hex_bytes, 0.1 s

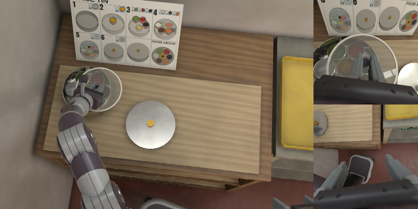R 420 1144 42, -19 90 39, 98 18 7, 94. L -211 1307 472, 24 70 67, 94 0 -34, 19. Base. Camera 1423, 1 96 29, 100 -1 0

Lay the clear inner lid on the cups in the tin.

8008008008008008000007EE7A37F38207FF7D5FFF800800800
